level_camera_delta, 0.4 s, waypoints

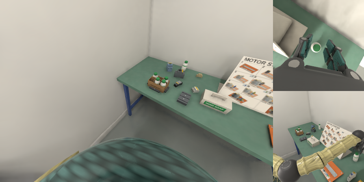R 1085 425 251, 17 89 41, 92 0 -39, 46. Base. Camera 560, -2 72 69, 100 3 0

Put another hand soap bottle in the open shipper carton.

R496502501500500500500 B500500500
